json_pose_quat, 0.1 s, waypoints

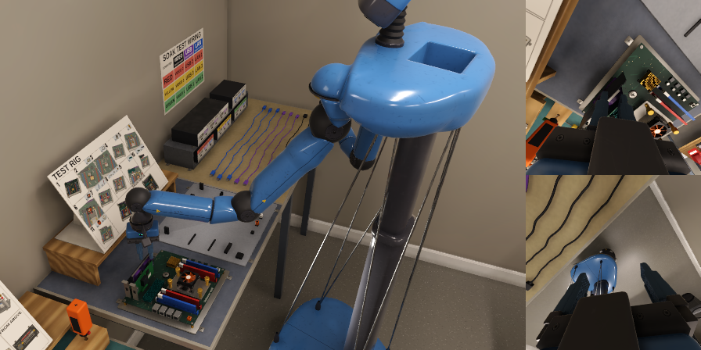R 360 -411 95, 0 0 -100, -29 -96 0, 94. L 503 547 105, 0 0 -100, -73 -69 0, 21. Base. Camera -344 1247 1178, 42 -70 -58, -83 -55 5
{"right": {"position": [0.360, -0.411, 0.095], "rotation": [0.002, -0.989, 0.148, -0.001], "gripper": 0.094}, "left": {"position": [0.503, 0.547, 0.105], "rotation": [0.001, 0.918, -0.396, 0.002], "gripper": 0.021}, "base": [0.000, 0.000, 0.000]}

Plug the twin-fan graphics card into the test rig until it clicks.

{"left": {"position": [0.503, 0.552, 0.105], "rotation": [0.001, 0.950, -0.314, 0.002]}}
